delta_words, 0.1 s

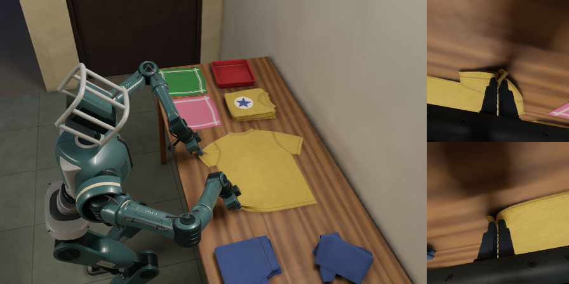R 167 1359 991, 46 88 12, -25 0 97, 4. L 6 1351 1275, 46 88 13, -26 -1 96, 5. Base. Camera 1384, 3 71 70, 100 -5 0

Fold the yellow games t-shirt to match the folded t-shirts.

R right 3 up 13 away 1 tipnear 1 tipleft 2 open 2 L right 6 up 26 away 2 tipnear 1 tipleft 2 open 2 B500500500
